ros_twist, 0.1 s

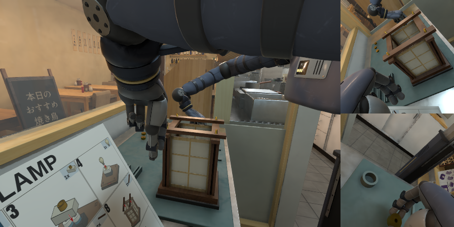R 377 -351 59, 0 0 -100, -94 34 0, 17, tips 15 30 124, 23 61 125, 6 63 125, -10 41 57, -21 40 52. L 521 229 244, 0 0 -100, 0 100 0, 20, tips 15 -29 124, 24 -65 125, 6 -64 125, -10 -40 66, -21 -39 60. Base. Camera 482 520 380, 4 -97 -24, -100 -5 2

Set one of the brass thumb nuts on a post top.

right_twist: {linear: {x: 0.054, y: 0.140, z: 0.109}, angular: {x: 0.01, y: 0.00, z: 0.15}}
right_gripper: {position: 0.002}
right_thumb: {thumb_x: 0.000, thumb_y: 0.000, thumb_z: 0.000}
right_index: {index_x: 0.000, index_y: 0.000, index_z: 0.000}
right_middle: {middle_x: 0.000, middle_y: 0.000, middle_z: 0.000}
right_ring: {ring_x: 0.000, ring_y: 0.000, ring_z: 0.000}
right_little: {little_x: 0.000, little_y: 0.000, little_z: 0.000}
left_twist: {linear: {x: 0.000, y: 0.000, z: 0.000}, angular: {x: 0.00, y: 0.00, z: 0.00}}
left_gripper: {position: 0.020}
left_thumb: {thumb_x: 0.000, thumb_y: 0.000, thumb_z: 0.000}
left_index: {index_x: 0.000, index_y: 0.000, index_z: 0.000}
left_middle: {middle_x: 0.000, middle_y: 0.000, middle_z: 0.000}
left_ring: {ring_x: 0.000, ring_y: 0.000, ring_z: 0.000}
left_little: {little_x: 0.000, little_y: 0.000, little_z: 0.000}
cmd_vel: {linear: {x: 0.000, y: 0.000}, angular: {z: 0.00}}
